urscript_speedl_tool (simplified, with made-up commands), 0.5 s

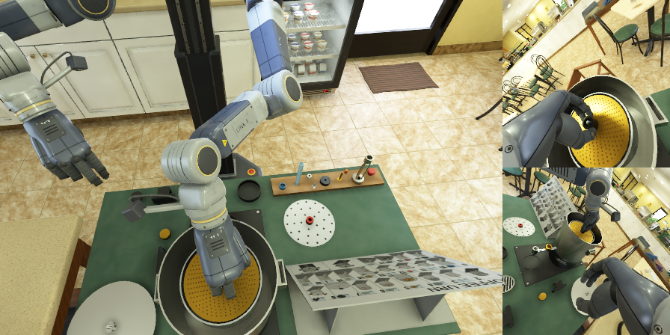R -332 440 318, 0 100 0, 66 0 -75, 28, tips 15 25 124, 23 69 126, 6 68 126, -10 40 66, -21 39 60. L -67 517 126, 0 100 0, -36 0 93, 19, tips 16 -29 124, 24 -62 125, 6 -63 125, -10 -43 56, -22 -41 51. Base. Camera 807, -1 81 59, 100 2 0

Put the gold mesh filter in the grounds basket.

right: speedl(in_tool([0.000, 0.000, 0.000, 0.00, 0.00, 0.00]), a=5)
right: rq_move(178)
right: set_thumb([0.000, 0.000, 0.000])
right: set_index([0.000, 0.000, 0.000])
right: set_middle([0.000, 0.000, 0.000])
right: set_ring([0.000, 0.000, 0.000])
right: set_little([0.000, 0.000, 0.000])
left: speedl(in_tool([-0.001, 0.001, 0.022, 0.00, 0.00, 0.00]), a=5)
left: rq_move(245)
left: set_thumb([0.000, 0.000, 0.000])
left: set_index([0.000, 0.000, 0.000])
left: set_middle([0.000, 0.000, 0.000])
left: set_ring([0.000, 0.000, 0.000])
left: set_little([0.000, 0.000, 0.000])
set_base([0.000, 0.000, 0.000])
